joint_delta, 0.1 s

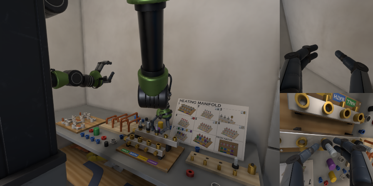R joints -24 21 67 -21 -92 -81, 548 -8 116, -8 31 -95, -24 92 32, 36, tips 0 -27 145, 12 26 147, -12 26 147. L joints 0 -50 142 1 -15 -2, 394 222 479, 88 0 47, 47 0 -88, 44, tips 0 31 145, 12 -30 147, -12 -30 147. Torso joints 840. Base. Camera -195 -395 481, 81 56 -17, 57 -82 0

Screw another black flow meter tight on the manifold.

R499506491519643136496t500503500i500496500m500496500 L500500500500500500501t500500500i500500500m500500500 B500500500
